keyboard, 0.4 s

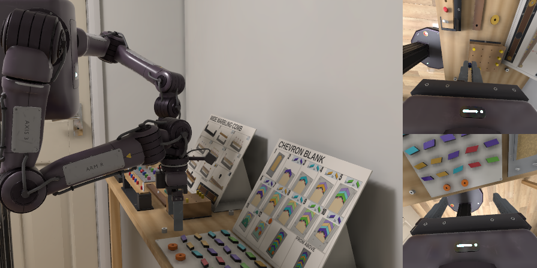R -68 407 1184, 0 100 0, 17 0 -99, 110. L -106 392 1574, 0 100 0, 94 0 33, 8. Base. Camera 531, 0 17 99, 100 1 0

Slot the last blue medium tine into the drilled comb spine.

R> a1 w1 L> a64 r7 w66 x8
